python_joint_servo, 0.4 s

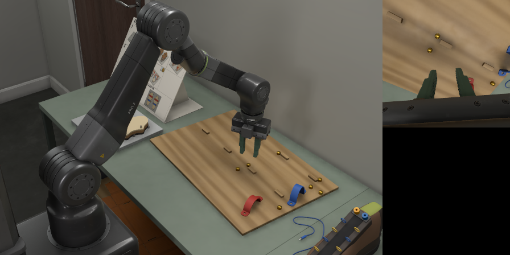R joints -2 50 74 1 56 -26, 631 -48 119, 0 1 -100, 46 -89 -1, 34. Torso joints 496. Base. Camera -298 -968 1071, 50 66 -55, 79 -61 -1
arm.servo_j([-0.026, 0.880, 1.290, 0.011, 0.970, -0.455])
arm.gripper.move(0.034)
torso.move(0.496)
base.move(0.000, 0.000, 0.000)

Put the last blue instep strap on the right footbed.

arm.servo_j([0.159, 0.991, 1.071, 0.000, 1.080, -0.454])
